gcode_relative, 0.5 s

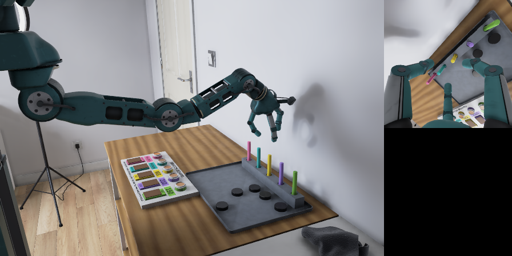R 787 0 211, 25 6 -97, -94 -24 -26, 66, tips 0 -41 152, 36 21 152, -35 20 152. Base. Camera 170 -941 618, 31 89 -32, 94 -34 -6

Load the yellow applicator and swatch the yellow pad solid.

G91 G1 X0.2 Y-0.1 Z-24.7 A0.0 B0.0 C0.0 S65.9
